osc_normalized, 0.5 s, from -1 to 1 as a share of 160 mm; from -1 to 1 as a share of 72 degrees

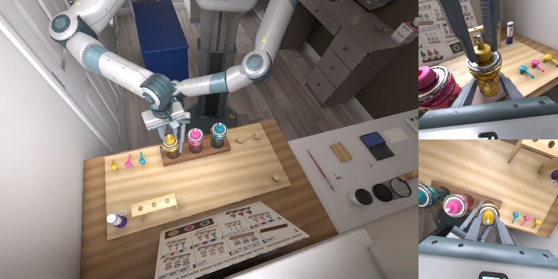R 584 -226 1004, 1 0 -100, 40 -92 0, 33. L 584 -226 906, 84 -9 -53, -11 -99 0, 64. Base. Camera 961 -114 1656, -49 6 -87, 2 100 5

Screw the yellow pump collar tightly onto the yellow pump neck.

[0.003, 0.004, -0.004, 0.002, 0.003, -0.801, 1.00, 0.000, 0.000, 0.000, 0.000, 0.000, 0.000, 0.16, 0.000, 0.000, 0.000]
